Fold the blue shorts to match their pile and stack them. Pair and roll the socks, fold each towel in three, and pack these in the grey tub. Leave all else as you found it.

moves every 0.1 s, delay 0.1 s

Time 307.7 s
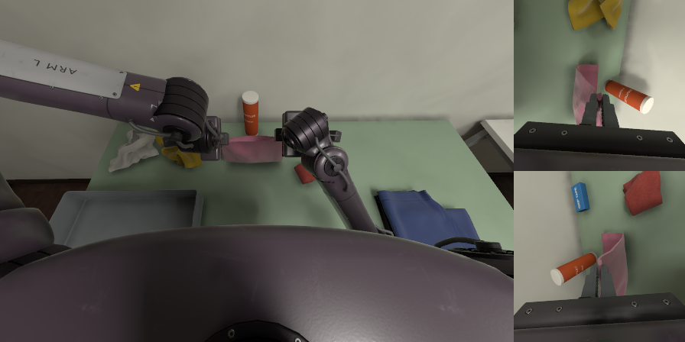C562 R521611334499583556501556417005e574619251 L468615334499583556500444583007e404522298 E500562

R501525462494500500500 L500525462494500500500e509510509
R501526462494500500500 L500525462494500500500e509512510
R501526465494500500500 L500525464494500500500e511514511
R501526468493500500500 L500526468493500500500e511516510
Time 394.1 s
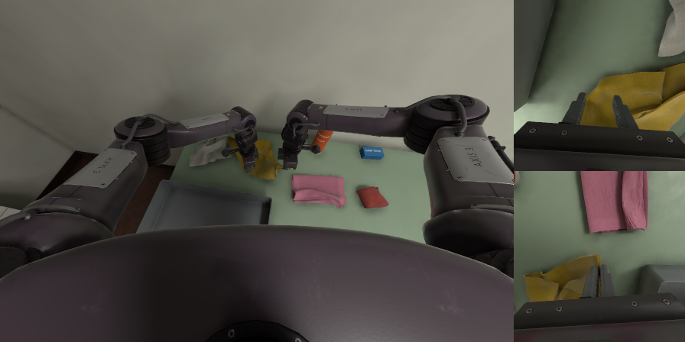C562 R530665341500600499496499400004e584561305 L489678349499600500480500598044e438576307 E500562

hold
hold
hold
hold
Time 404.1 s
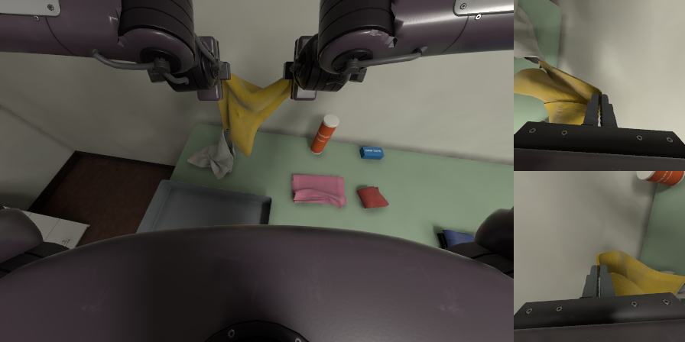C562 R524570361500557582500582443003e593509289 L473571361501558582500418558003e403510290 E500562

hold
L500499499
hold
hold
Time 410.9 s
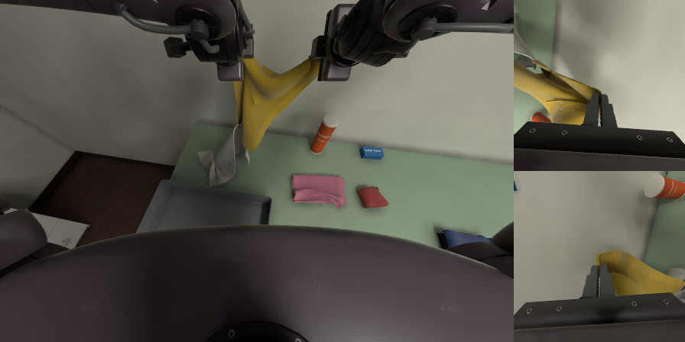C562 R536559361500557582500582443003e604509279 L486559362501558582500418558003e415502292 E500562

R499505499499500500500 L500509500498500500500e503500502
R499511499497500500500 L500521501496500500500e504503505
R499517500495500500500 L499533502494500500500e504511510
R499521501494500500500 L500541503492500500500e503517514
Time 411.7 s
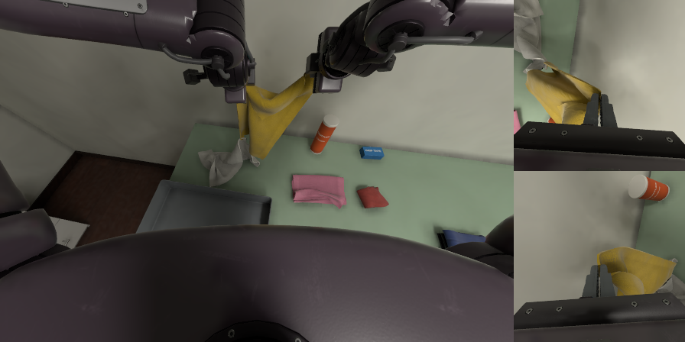C562 R536573362500567574500574433003e603513283 L486585364500571570500430571003e419512300 E500562

R499521498493500500500 L501543501490500500500e507520513
R499522498493500500500 L502543501490500500500
R499522498493500500500 L504542501490500500500
R500522498493500500500 L507542501490500500500
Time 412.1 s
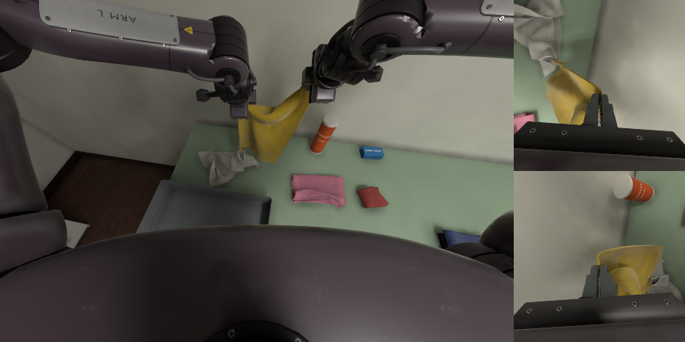C562 R536583362500574567500567426003e602516286 L487605365500581558501442581003e422521305 E500562

R500521498493500500500 L509542500490500500500
R499521497493500500500 L511542499490500500500e520522511
R499520496493500500500 L513541499489500500500
R500520496494500500500 L513539499490500500500
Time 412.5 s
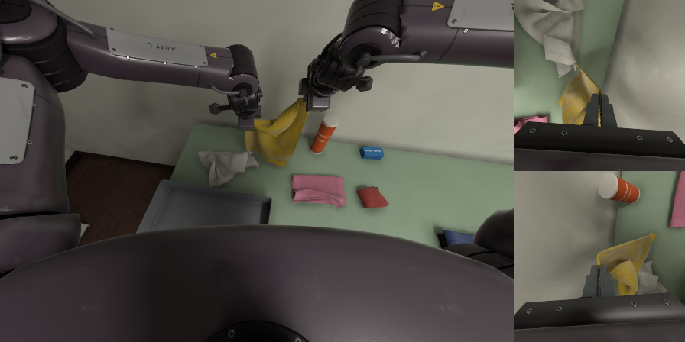C562 R536593361500581559500559419003e600519289 L492624366500589545501455589003e431531310 E500562

R500516497495500500500 L510531498492500499500
R499510498496500500500 L507521498494500499500
R498504497 L503509498
Re496498502
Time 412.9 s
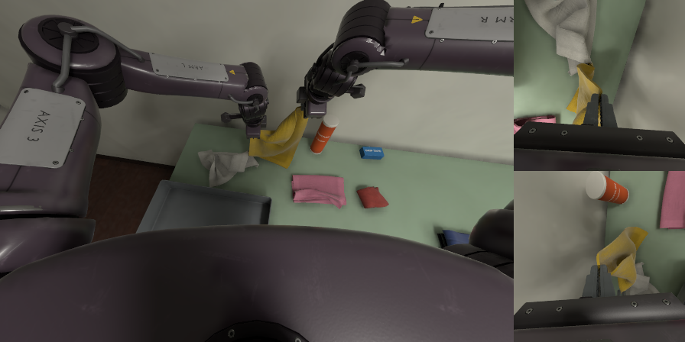C562 R536599360500585553499553415003e599521291 L496636366500594535501465594003e436538312 E500562

hold
hold
L499499499499500500500
hold
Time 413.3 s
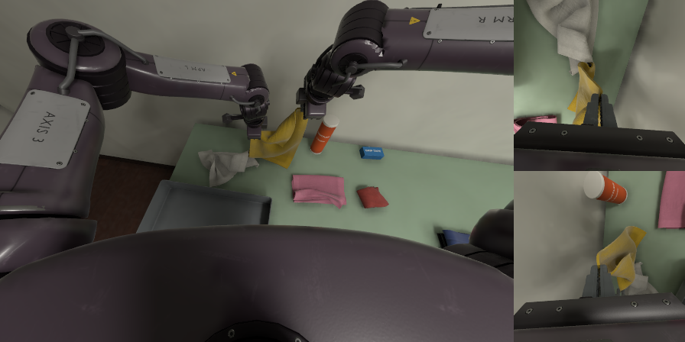C562 R536599360500585553499553415003e599520291 L496636366500594535501465594003e436538312 E500562

hold
R499499498
hold
R499498498
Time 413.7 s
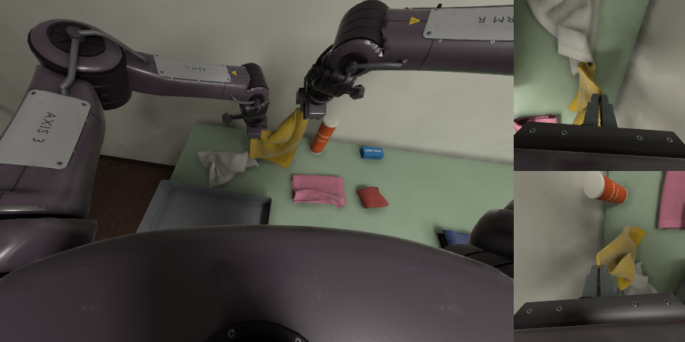C562 R536599360500585553499553415003e599520291 L496636366500594534501466594003e436538312 E500562

hold
hold
hold
hold
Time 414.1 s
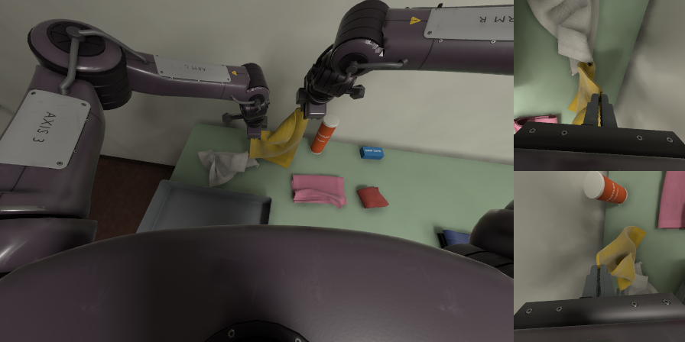C562 R536599360500585553499553415003e599520291 L496636366500594534501466594003e436538312 E500562

L499500499500500500527
hold
L499499498
hold
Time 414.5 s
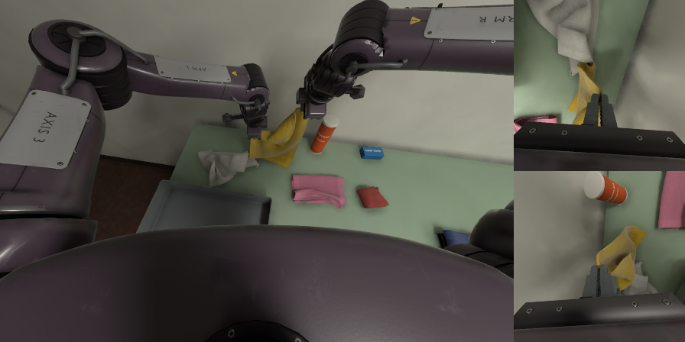C562 R536599360500585553499553415003e599520291 L496637366500594534501466594003e436538312 E500562

hold
hold
hold
hold
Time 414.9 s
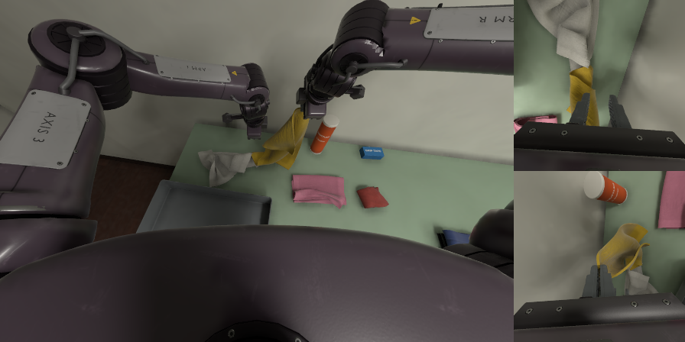C562 R536599360500585553499553415003e599520291 L496636366500594534501466594030e436538312 E500562

hold
hold
hold
hold
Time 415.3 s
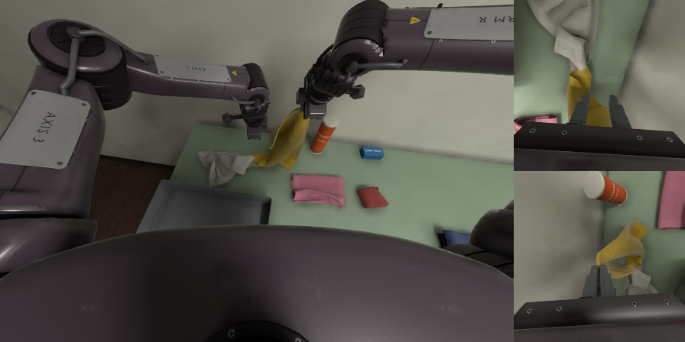C562 R536599360500585553499553415003e599520291 L496636366500594534501466594030e436538312 E500562

L499499498
hold
L498499498
hold
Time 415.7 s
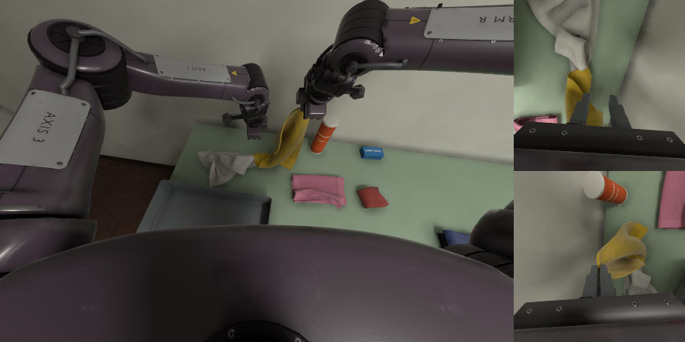C562 R536599360500585553499553415003e599520291 L496636365500594534501466594030e436538312 E500562

hold
hold
hold
hold
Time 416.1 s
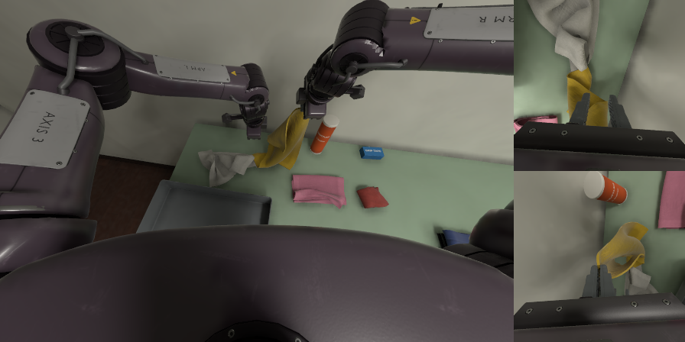C562 R536599360500585553499553415003e599520291 L496636365500594534501466594030e436538312 E500562

hold
L490501495497500500486
L479504491493500500500
L469509489490500500500
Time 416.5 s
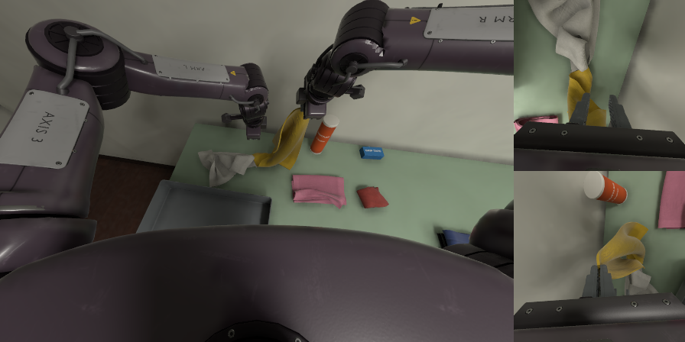C562 R536599360500585553499553415003e599520291 L493637364500595531501469595030e432538312 E500562

L464513489489500500500e483504498
L464516491489500500500e485506498
L466518493490500500500e486510498
L468523494491500500500e491512499
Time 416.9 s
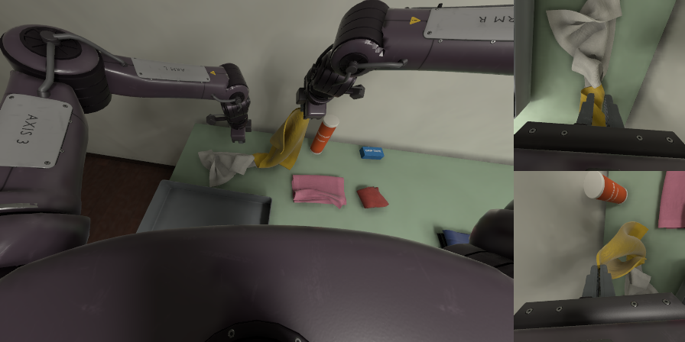C562 R536599360500585553500553415003e599520291 L479643361500599515501485599016e425541311 E500562

L470526496492500500500
L472529497493500500500
L474531498494500500500
L480526499496500500500
